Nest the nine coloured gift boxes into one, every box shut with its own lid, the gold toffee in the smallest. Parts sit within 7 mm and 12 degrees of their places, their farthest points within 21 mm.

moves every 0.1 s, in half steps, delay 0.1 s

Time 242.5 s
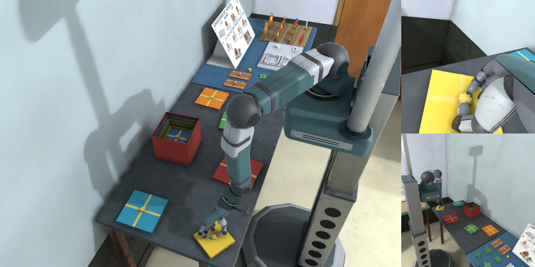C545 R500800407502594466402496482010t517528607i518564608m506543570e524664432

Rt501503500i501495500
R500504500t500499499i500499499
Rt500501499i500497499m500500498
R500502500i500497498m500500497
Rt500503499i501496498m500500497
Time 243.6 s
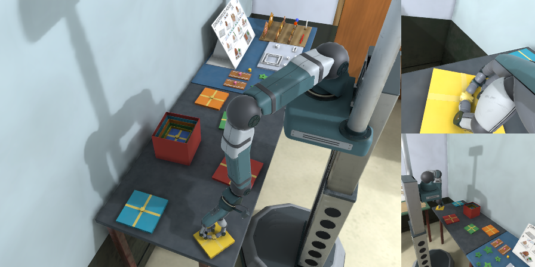C545 R500801406503594466402496482006t518531606i518561608m506543568e524665432

R488458541500510500500t500500499i501496499m500501498
R480454561500516500500i500497499m500501499
R474454581500520500500m500500501
R470452592500524500500m500500502
R469452599500526500500i501496498
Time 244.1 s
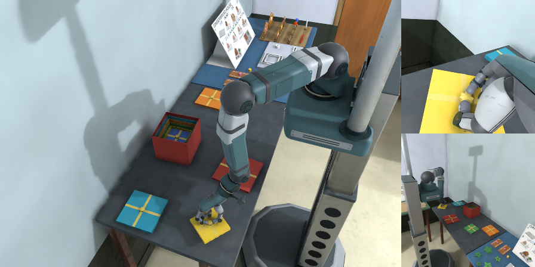C545 R496790419498594465400495493007t518531606i518561608m506544566e519656439

R470452601500526500500t500502499
R469452602500526500500m500500499
R467452600500526500500t500503499i501495498m500501498
R469454599500526500500m500500497
R470452601500526500500
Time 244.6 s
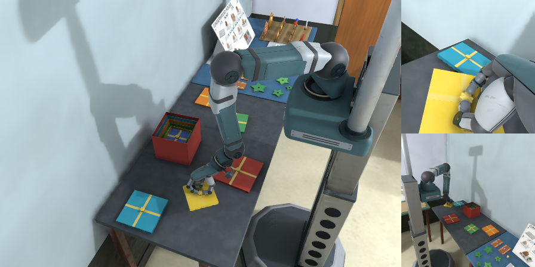C545 R488778444490594466401496517006t518531606i518560608m506544566e513643458

R469452602500526500500m500500498
R469452602500526500500
R469454602500524500500
R470456601501524499500t499501499i500496498
R468460605500524500500t499500499m500500501
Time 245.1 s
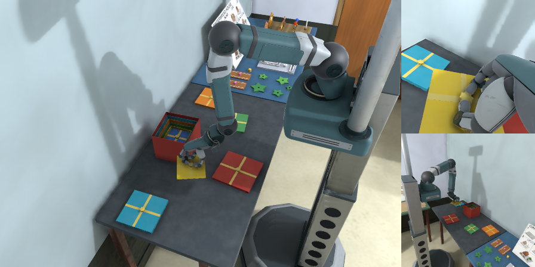C545 R479765470483593469408496539006t518531607i518561608m506545563e514630478

R468470608500524500500i500497498m500500503
R467484609500524500500
R467494612500524500500m500499503
R467498612501522501500
R468500610501520501500i501497499
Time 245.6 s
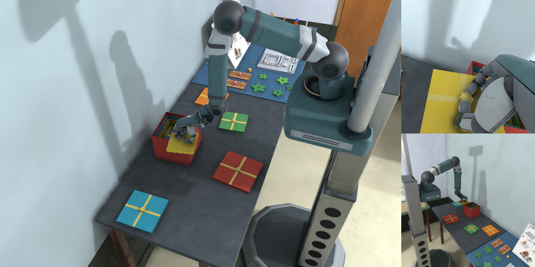C545 R470759497477593473419496558007t517531606i518560608m506544566e517624495

R472506599500518500500t500502499i501496498
R476510587500516500500m500501499
R483510567500512500500m500501498
R488508546t500503499i501495498
R496504525501504501500t500501499i500496498m500500498
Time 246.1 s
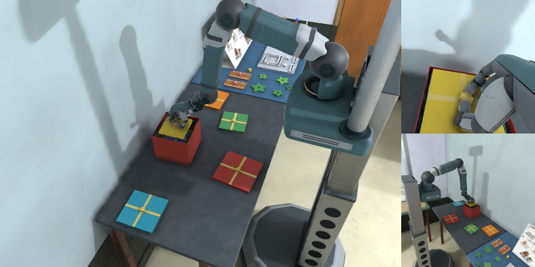C545 R462760520473593477429496570006t518531606i518561608m506544566e519628507

Ri500497499m500499500
Rt500500499m500500502
R500500500
R500502500501498499500m500500502
R500504500502496493500
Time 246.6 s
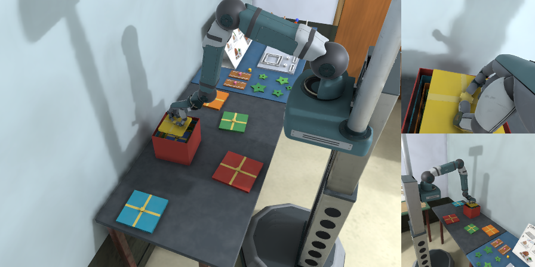C545 R462761523472593478430496571007t518531606i518560608m506544566e520629508

R499510501502496490500
R499524501500496492500
R500540500502496493500
R500548500
R500546500
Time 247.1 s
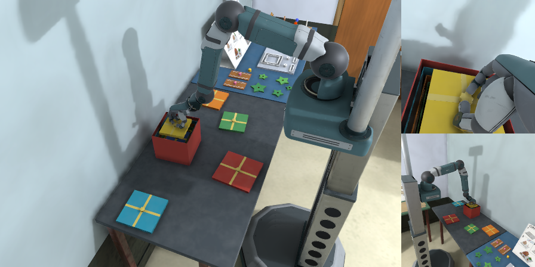C545 R462766523479595478427499569007t518530606i518560608m506544567e519633509

R500538500
R500528500
R497520500499502501500
R494514500497504503500
R497510500
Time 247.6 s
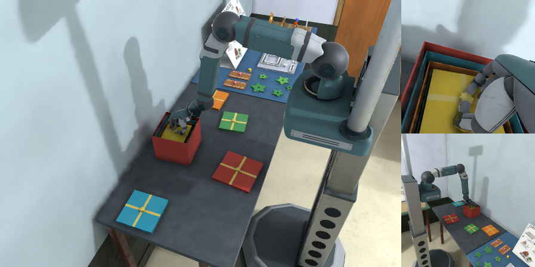C545 R461775523479595478427500569007t518530606i518560608m506544567e517641509

R500508500
R506508503
R508508503501500499500
R506508503
R503510500500500500500
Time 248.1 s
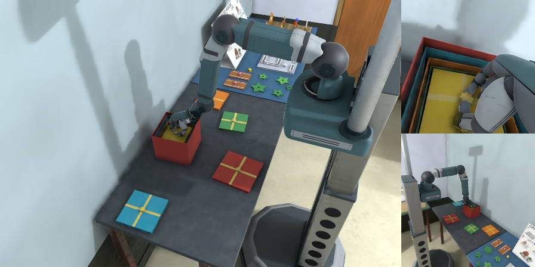C545 R462778523478595478428500569007t518530606i518560608m506544567e516644510

R500516500503500506500
R499518499504500510500
R499514499
hold
hold
